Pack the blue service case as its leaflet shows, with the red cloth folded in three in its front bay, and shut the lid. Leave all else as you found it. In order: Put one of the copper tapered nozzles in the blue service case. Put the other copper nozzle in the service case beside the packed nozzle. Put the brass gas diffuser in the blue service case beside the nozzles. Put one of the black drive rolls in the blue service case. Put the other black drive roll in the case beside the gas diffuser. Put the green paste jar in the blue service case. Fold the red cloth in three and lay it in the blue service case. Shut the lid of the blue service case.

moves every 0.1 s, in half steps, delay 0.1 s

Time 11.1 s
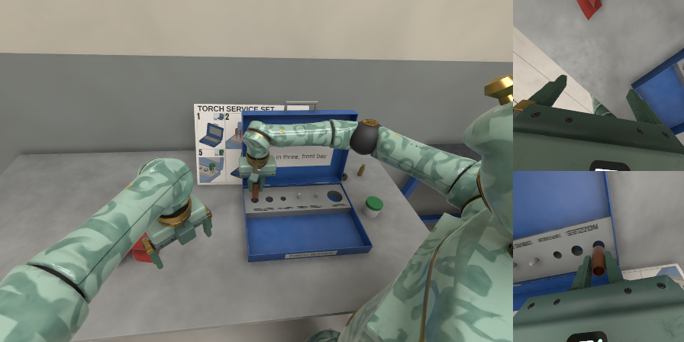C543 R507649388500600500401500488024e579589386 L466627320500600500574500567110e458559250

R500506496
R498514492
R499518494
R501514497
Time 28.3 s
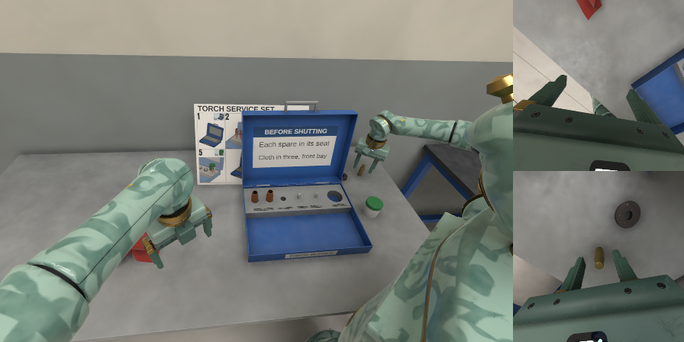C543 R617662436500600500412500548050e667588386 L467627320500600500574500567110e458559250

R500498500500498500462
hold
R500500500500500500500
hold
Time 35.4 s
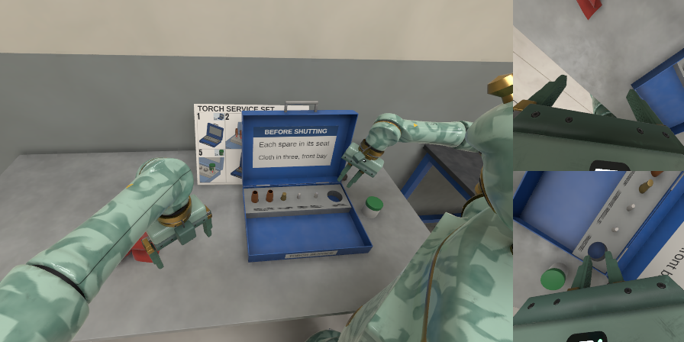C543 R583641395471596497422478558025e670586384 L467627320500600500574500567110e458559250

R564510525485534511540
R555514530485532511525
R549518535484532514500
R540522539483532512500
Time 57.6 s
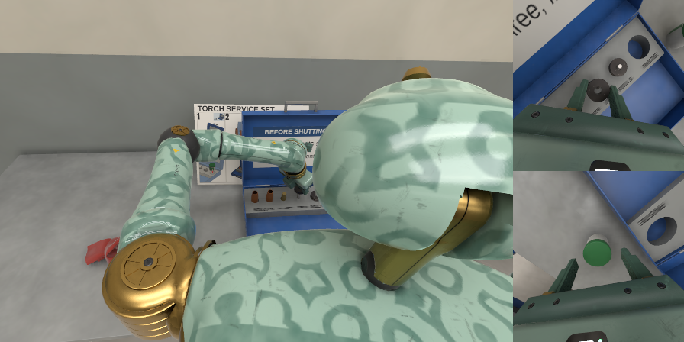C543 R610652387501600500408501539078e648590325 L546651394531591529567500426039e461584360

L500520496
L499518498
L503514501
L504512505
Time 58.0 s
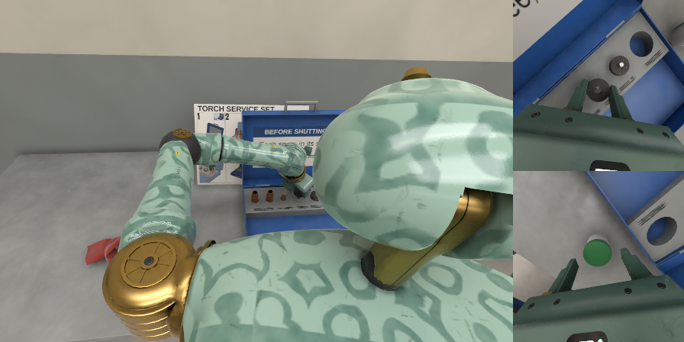C543 R610652387501600500408501539078e648590325 L546655394531591529567500426039e461587360

L503512501
L499516498
L498520496
L498522496
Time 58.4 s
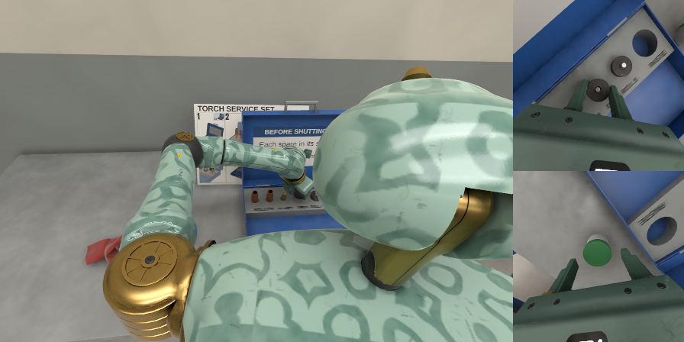C543 R610652387501600500408501539078e648590325 L547657394531591529567500426039e462589359

L498514496
hold
hold
hold
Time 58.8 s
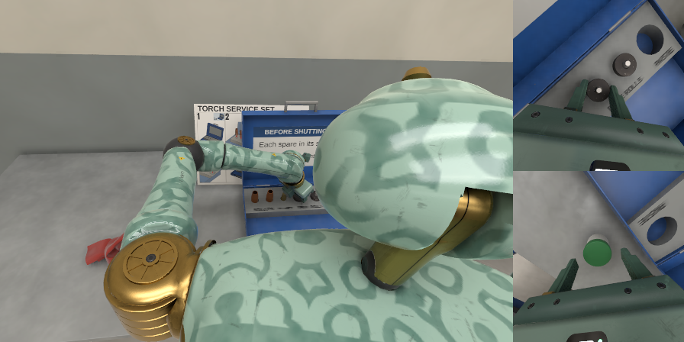C543 R610652387501600500408501539078e648590325 L547661394531590529567500426039e463591359

L499498498498500501510
L499498498498500501509
L499498498
hold
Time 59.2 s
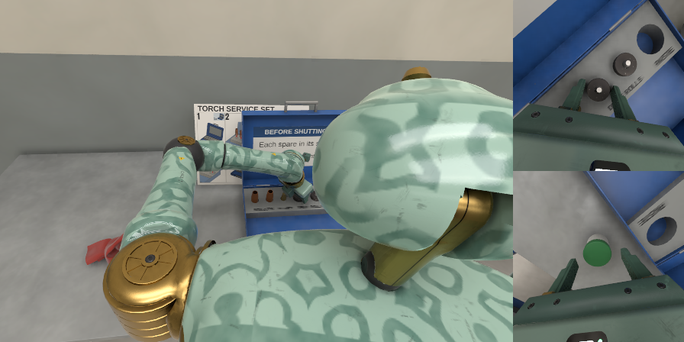C543 R610652387501600500408501539078e648590325 L546661394531591528568500426048e463591359

R502506499 L497484499e496484502
R505520497 L495456498e490466502
R506532495 L474436492498498501500
R503536497 L440436484495496503500
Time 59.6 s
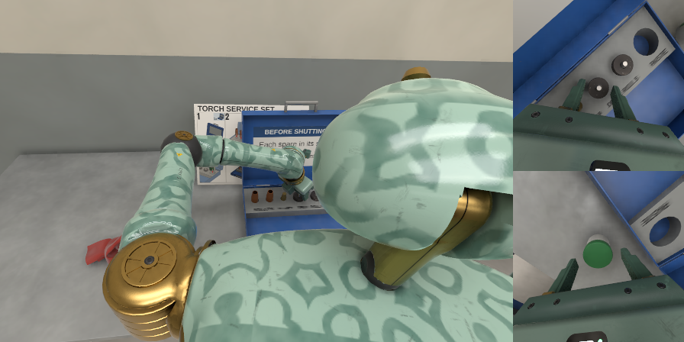C543 R611655387501600500408501539078e648591325 L546656394531591528568500426048e462588360

R499528498501500502471 L410444477493492503500
L398450474493492503500
L394456471491492504500
L394464470491490504500
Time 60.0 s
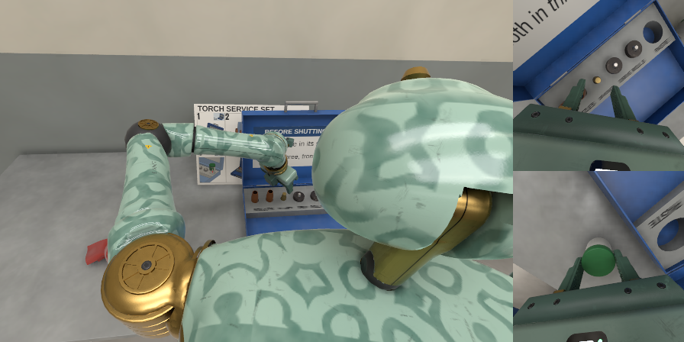C543 R611660387500600500408500539054e648594324 L528644389528592526571498430048e447579356

L391472469491490504489
L388478468489490505500
L387482466490490507500
L389486465492490506500
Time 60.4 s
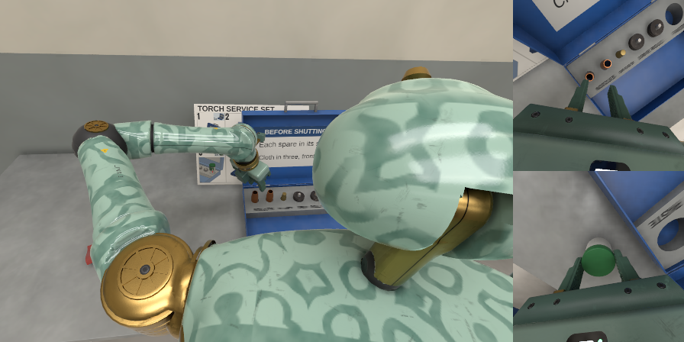C543 R611660387500600500408500539054e648594324 L505638383524595522576495435037e428575346

R500484500 L388490463492490506500
R496460502499498498500 L388496461492492506500
R482440508500494500500 L388500461490492507500
R459432517500488500500 L388504461491490504500
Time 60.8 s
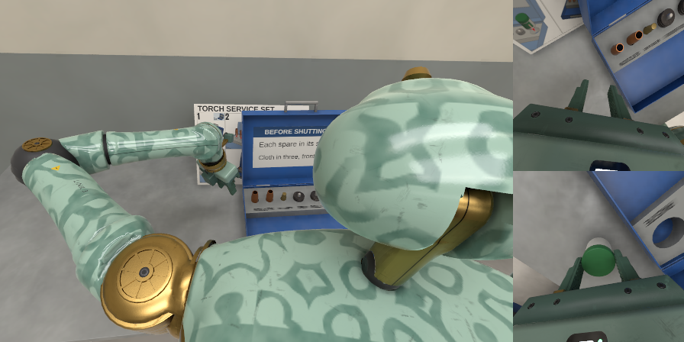C543 R611656387500600500408500538054e648592325 L485637377520596519580495440037e412575330

R435438526500484500500 L388506461492490506500
R417454529500482500500 L387510459492490506500
R410480528500482500500 L389512460492490506500
R408502529500480500500e428508544 L389514460492490506500
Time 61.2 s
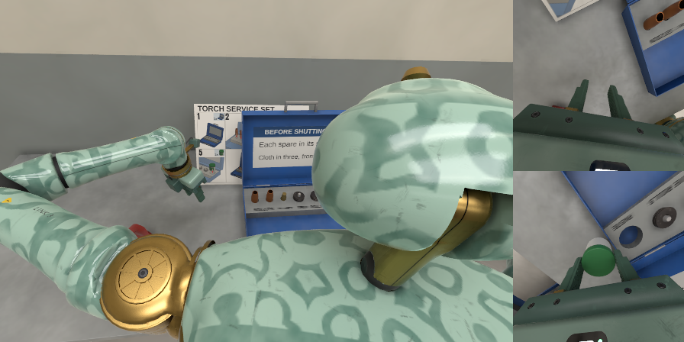C543 R599644392500600500404500529054e641586332 L462638369516598515584494446037e401578311

R418516527502482499500 L390516462492490506500
R438526522502484499500 L390518462492490506500
R461522516500488500500 L389518460493490508500e494516426
R484510508 L391520460493490508500e497518431
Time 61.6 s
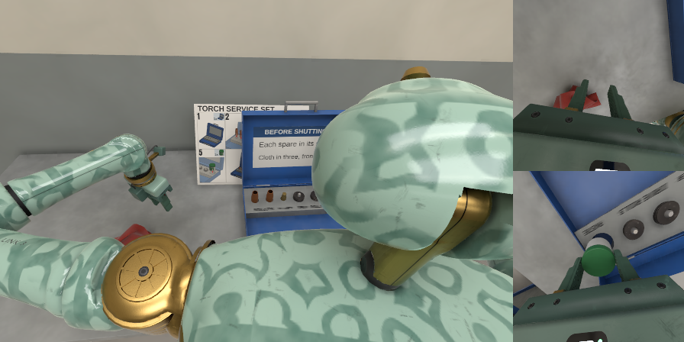C543 R581648398501600500401501515054e627588340 L437642360512599510588494453037e397581293

L389522460493490508500e500516438
R502498499503500501500 L392522461493490508500e503512448
L392522461494490507500e503512454
L391522464494490507500e506510464
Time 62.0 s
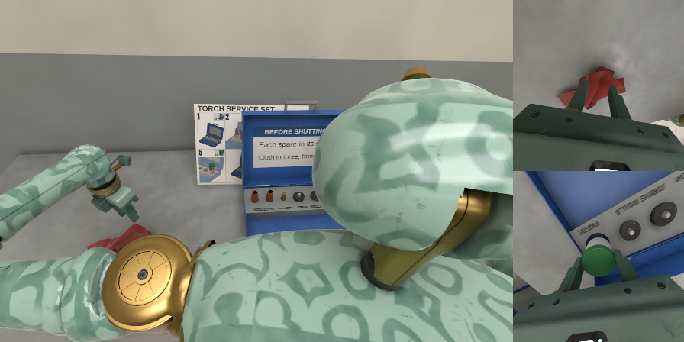C543 R580648398500600500401500513054e624588341 L414646352507600506591496460037e396584280

L391524464493490508500e505508472
L391524464493490508500e503506479
L401522466494490507500e502504486
L417516472496492506500e501502493
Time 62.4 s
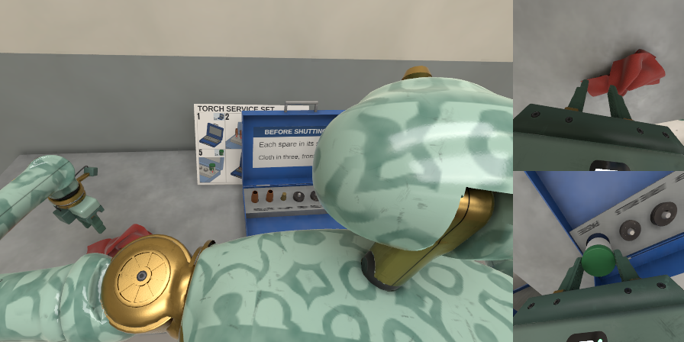C543 R580648398500600500401500513054e625589341 L395651346503600502594498465037e397586273

L443510482498494505500e501502497
L473504490
hold
L500498500
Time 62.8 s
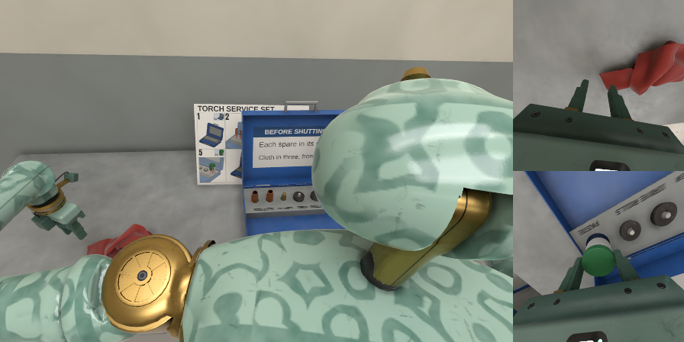C543 R580648398500600500401500513054e625589341 L382653342500600500595500470037e397587272

hold
R498500496
R498504492
R499508489
R501510493
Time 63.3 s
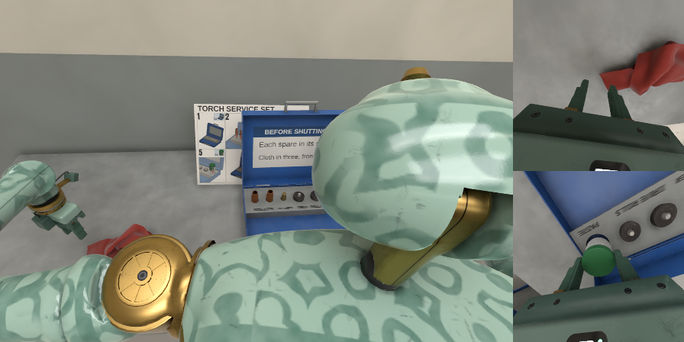C543 R579649398500600500401500513054e625589341 L382653342500600500595500470037e397587272

R501510497
R501508502
R501510502
R500514500
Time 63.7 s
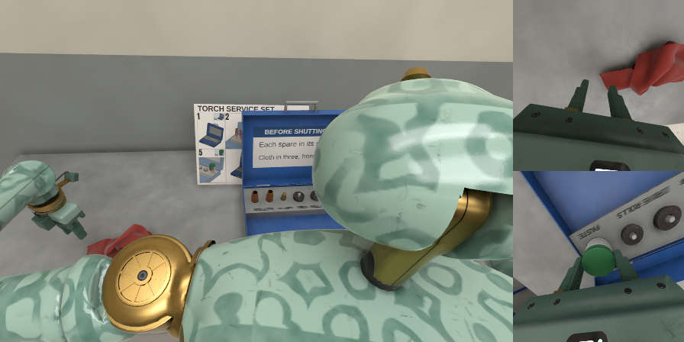C543 R580651397500600500401500513054e625590340 L382653342500600500595500470037e397587272

R499524498
R499534498
R501532497
hold
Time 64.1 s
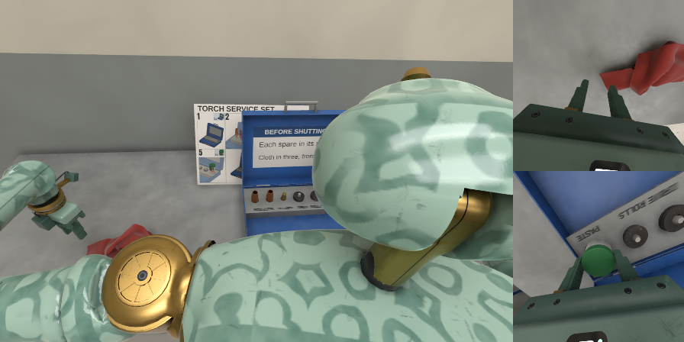C543 R580656397500600500401500513054e624593340 L382653342500600500595500470037e397587272

hold
R500498500
hold
hold
R499498498500500500510
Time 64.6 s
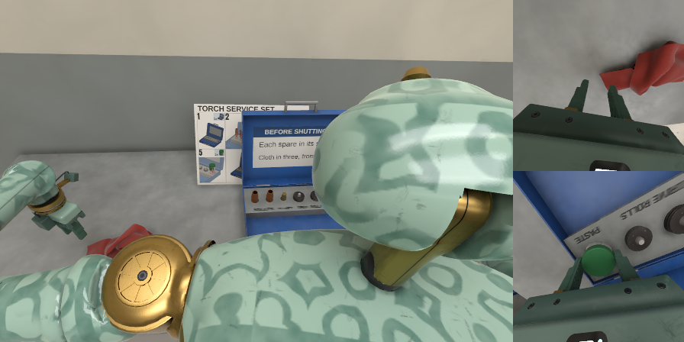C543 R580659397500600500401500513054e624594340 L382653342500600500595500470037e397587272

R499498498500500500509
hold
hold
R502486499 L504510498499502498500
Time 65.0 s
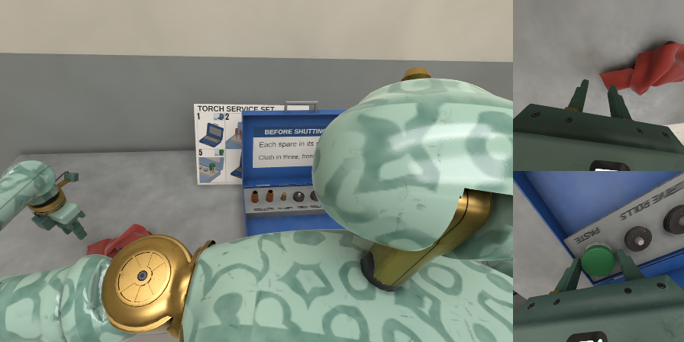C543 R579658397500600500401500513063e624594340 L382653342500600500595500470037e397587272

R501462497 L507528497
R496440482 L513546494499504498500
R490428458 L515558493499504498500
R489432443 L513554494499504498500e501510511
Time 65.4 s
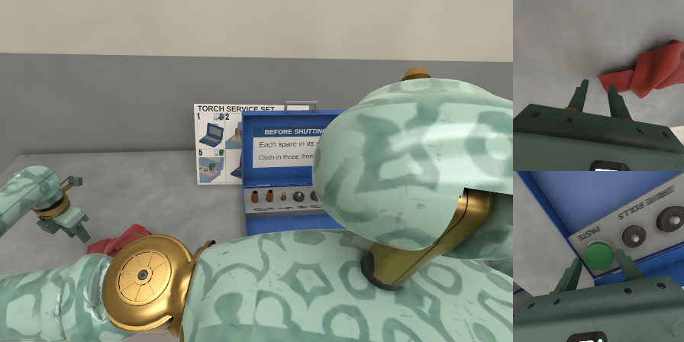C543 R579654397500600500401500513063e626590340 L383657342501600500595499469037e397587273

R491446447e527480487 L509540496
R493464461 L505532497501502497500
R498484481 L501528497
L499520498500500500500
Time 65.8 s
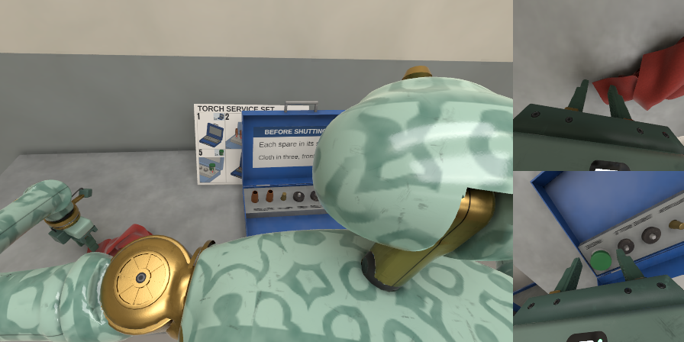C543 R577640386500600501401500513063e632585337 L386668341503600499594497466037e397588275

R500500500 L499510498
hold
hold
hold
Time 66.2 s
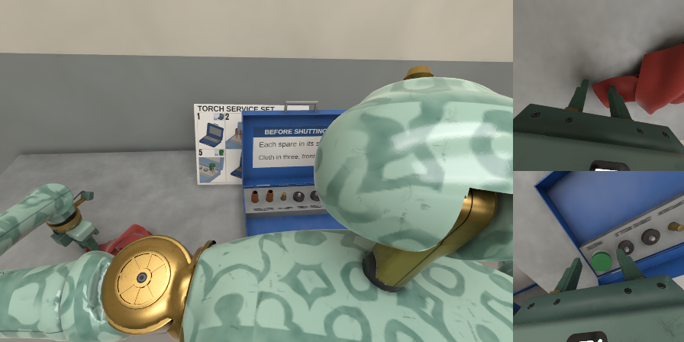C543 R577640385500600500401500513063e632585337 L386670341503600499594497466037e397588276

hold
L499504498501500502488
hold
hold
L499504498500500500497
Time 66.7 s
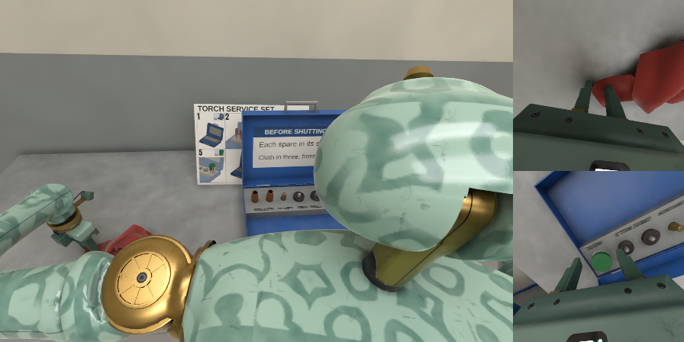C543 R577640385500600500401500513063e632585337 L386670341503600499594497466025e397588276

hold
hold
L499504498499500503490
hold
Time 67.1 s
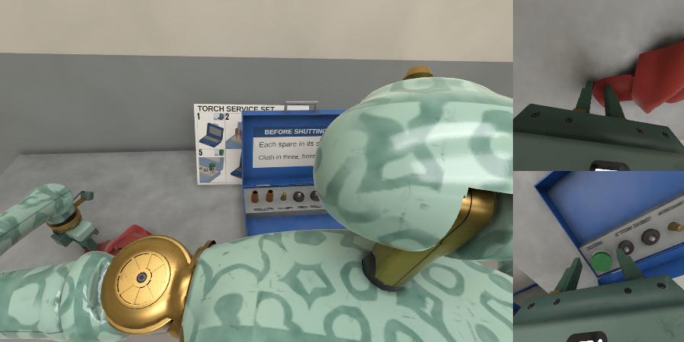C543 R577640385500600500401500513063e632585337 L386670341503600499594497466012e397588276

L497504499500500500494
L497504499500500500494
L499504498500498500495
R491496500500506504500 L499502498
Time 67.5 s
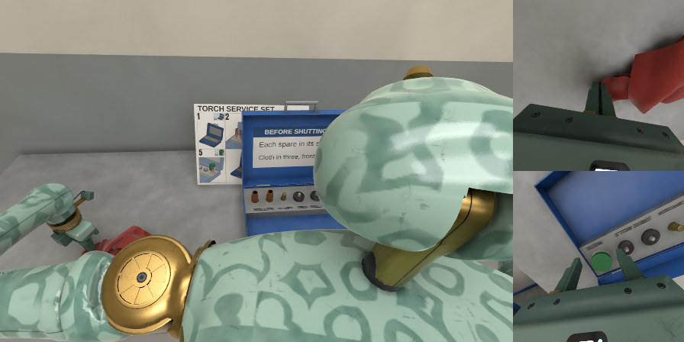C543 R577640385500600500401500513063e632585337 L386670341502600499594497466003e397588276

R479492498502516510500 L499500498500500500500
R468490497503524516500
R463490497505528520500 L502498499
R460488499504530522500 L506476504
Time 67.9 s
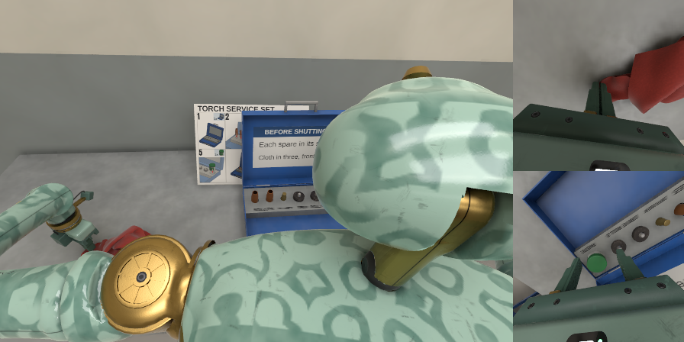C543 R573638385492600502404492526063e632587337 L386670341503600499594497466002e397588276

R459486497502530523477 L512448508
R457486498500530524500 L521418512
R459486497500530524500 L527402516e499494494
R459486497500530524500 L534396522e498494501
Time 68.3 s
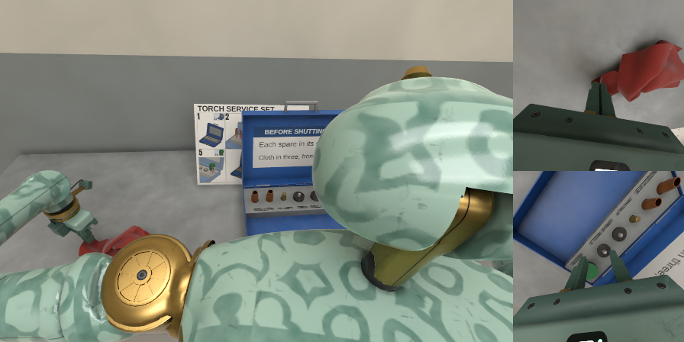C543 R565636385479598506413478543040e633592336 L388661342502600500594498466002e397586274

R459486497497530523500 L538396526499500498500e496490511
R459486497496528524500 L544398528501500497500
R459486497496528526500 L548400533503500497500
R460486499495528527500 L557406538503500497500
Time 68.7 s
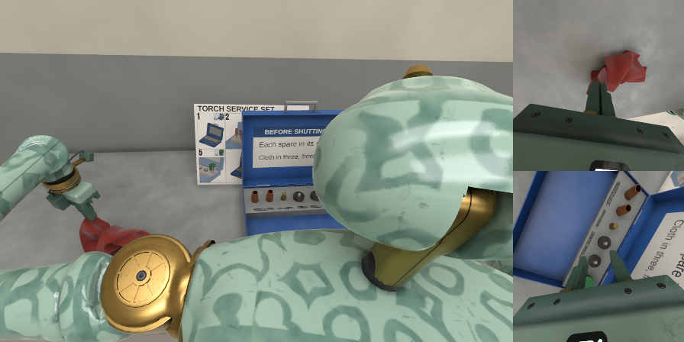C543 R556633385465593511429466561040e632598335 L396639347503600500594497466002e396584275

R460486499494526525500 L563412542503498497500
R460486499492526526500e487540495 L567418546503498497500
R461484496492526526500e486542493 L571422549505500496500
R461484496490526527500 L577428553506500493500
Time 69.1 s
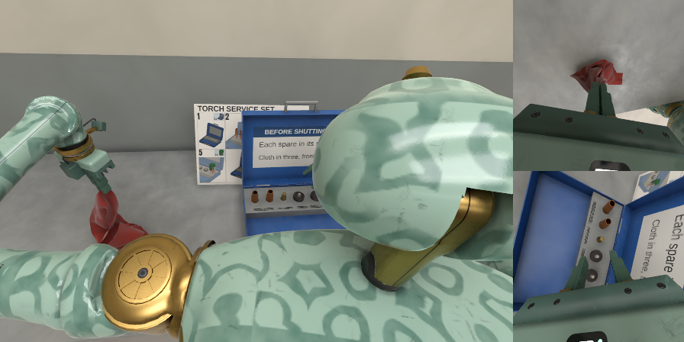C543 R548630384451586515450458575040e630606334 L408621356505600503594497467002e396580284

R459482497490526527500 L581432553506498493500
R459484497488524527500 L582440555506498493500
R459484497488522527500 L584442558508498494500
R462484498487522528500 L584446558508498494500
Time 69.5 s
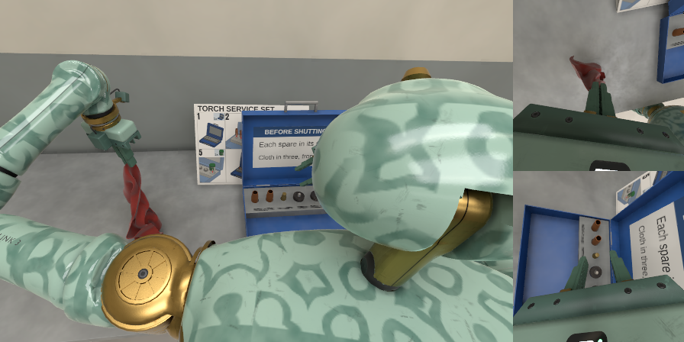C543 R540627384438576519473457586040e626613332 L424607367509599507594494468002e398577299

R461482496487522528500 L585446556508498494500
R461482496485520529500 L585446556508500494500e530468570
R461482496484520527500e467542485 L588446557509500491500e536464569
R461484496484520527500 L586446557509498491500
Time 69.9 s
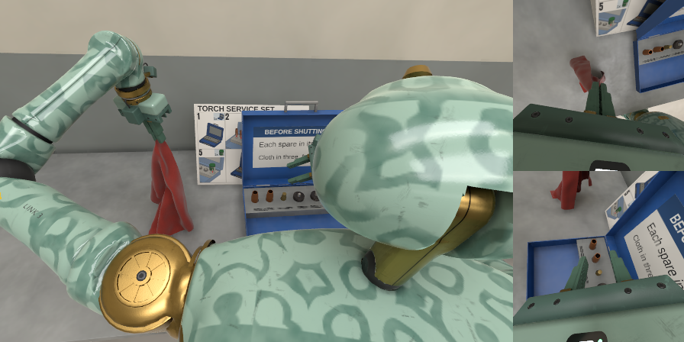C543 R531623384426563522498465594040e621621330 L444594381513598513594492468002e403571315

R461486496482518528500 L586446557508498494500
R462480498483516530500 L587444559508498494500
R463482495481516531500 L585446556508498494500
R462482493480516529500 L583446556510498493500
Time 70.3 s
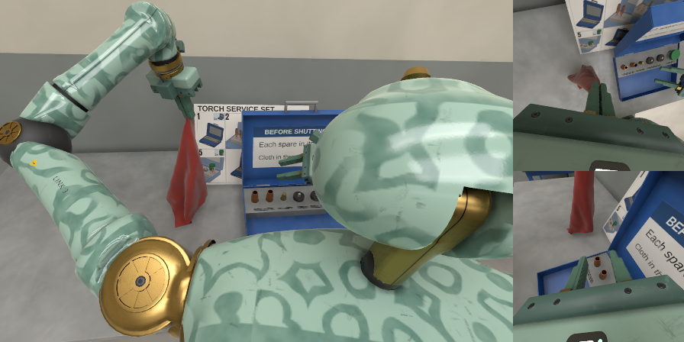C543 R523620383417550525516479596040e614629327 L462583393517597518594489469002e414564330

R461482496480514529500 L583446556510498493500
R466484498483512525500 L573454550508498494500
R474486496487508519500 L558464540506500495500
R485490496492504512500 L535478524505500496500
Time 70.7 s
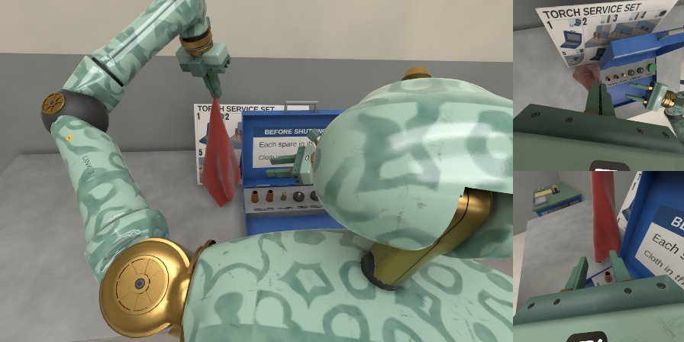C543 R515617383411537527528497596040e605635323 L479572404521595523594487469002e427557341

L510490508
L501498502
hold
hold
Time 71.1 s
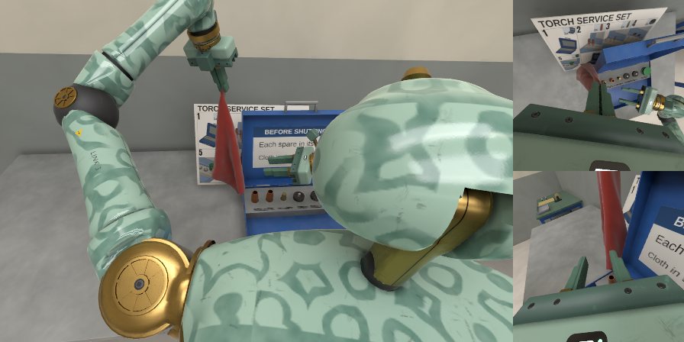C543 R514616383410535527529500596040e603637322 L482571406522594524594486469002e431555343

R500498500
hold
hold
L499498498 B499497503
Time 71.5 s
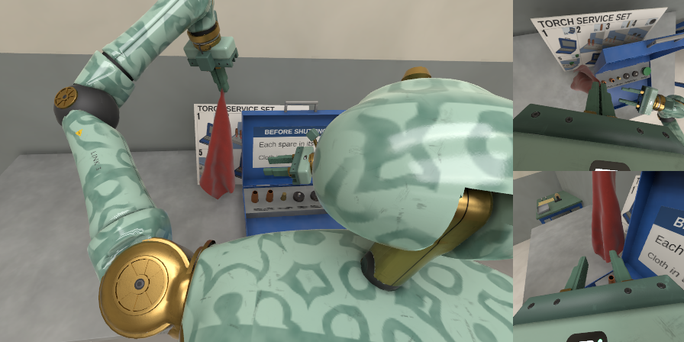C543 R514616383410535527529500596040e603637322 L482571406522594524594486469002e431555344

B496490513
B492479527
B489468541
B486460551
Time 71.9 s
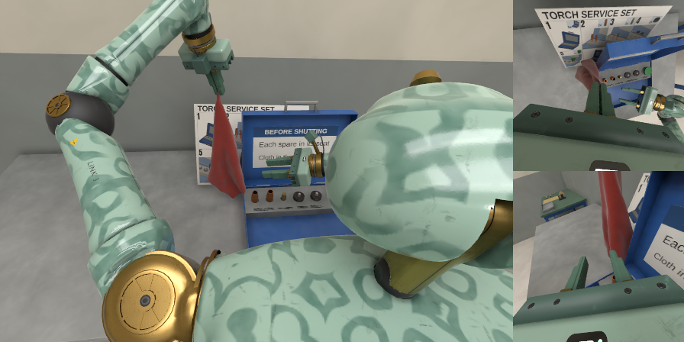C543 R513616379409535522523500597040e605637322 L479571401521594525596486474002e432555337

B484454559
B483450565
B483449566
B483450564
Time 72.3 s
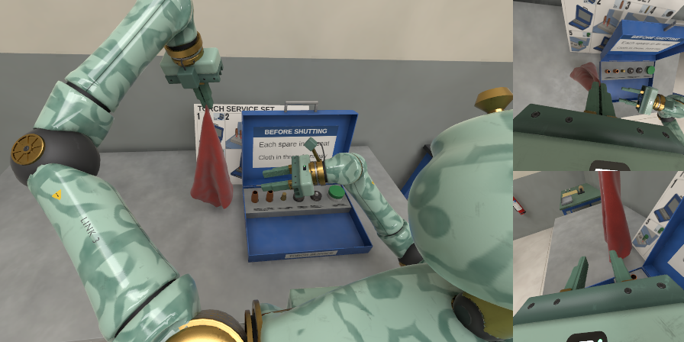C543 R511616365406535506506500600040e610637326 L474571381516594529599486491002e438555312

B484454558
R500500500 B486461549
B489470538
B493480525
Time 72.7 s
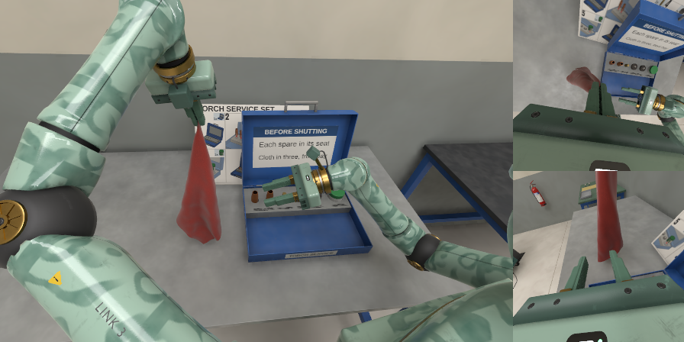C543 R511616353407534491491500600040e616637330 L473570362511594531599486507002e448555288

B497491511
hold
hold
hold
